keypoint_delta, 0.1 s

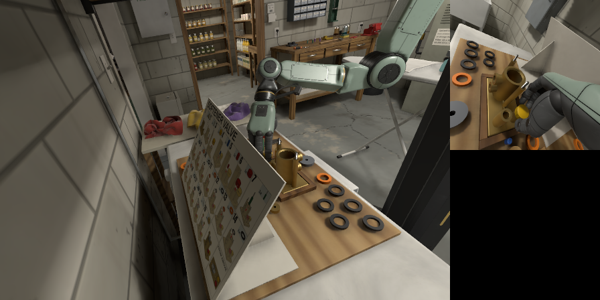R 88 391 554, -1 100 -2, -37 -3 -93, 34, tips 18 27 149, 31 80 150, 8 80 150, -14 51 68. Base. Camera 476, -7 55 83, 99 13 0

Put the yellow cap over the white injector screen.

R500500500503500507497500492t501498500i500505500m500505500r500497508 B500500500
